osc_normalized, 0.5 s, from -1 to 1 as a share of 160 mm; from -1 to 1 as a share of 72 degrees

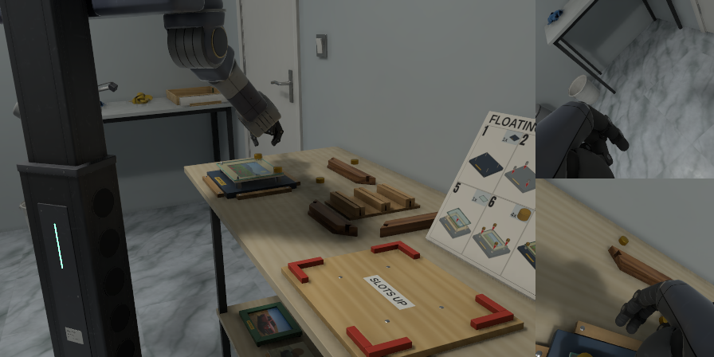R 591 -111 106, 0 0 -100, 48 -88 0, 40, tips 15 19 125, 23 74 125, 6 74 125, -10 40 62, -22 39 57. L 584 568 112, 0 0 -100, -83 -56 0, 25, tips 15 -19 125, 15 -75 126, 6 -43 74, -10 -40 66, -22 -39 60. Base. Camera -875 -806 463, 87 41 -28, 41 -91 -5

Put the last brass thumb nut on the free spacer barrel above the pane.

[-0.004, -0.226, 0.022, -0.002, -0.004, 0.278, 0.17, 0.000, 0.000, 0.000, 0.000, 0.000, 0.000, 0.000, 0.000, 0.000, 0.000, 0.002, 0.022, 0.003, 0.001, 0.006, 0.000, 0.000, 0.000, 0.000, 0.000, 0.000, 0.49, 0.000, 0.000, 0.000, 0.000, 0.000, 0.000, 0.000, 0.000, 0.000, 0.000, 0.000, 0.000, 0.000, 0.000, 0.000, 0.000, 0.000, 0.000]
